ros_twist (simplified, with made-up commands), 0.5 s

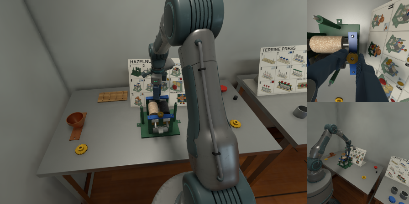R 604 70 153, 1 1 -100, 96 -28 1, 29. Base. Camera -80 147 713, 74 -6 -67, -9 -100 -2

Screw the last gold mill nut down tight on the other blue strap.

twist: {linear: {x: -0.003, y: -0.005, z: 0.000}, angular: {x: 0.01, y: 0.00, z: -0.48}}
gripper: {position: 0.000}
cmd_vel: {linear: {x: 0.000, y: 0.000}, angular: {z: 0.000}}
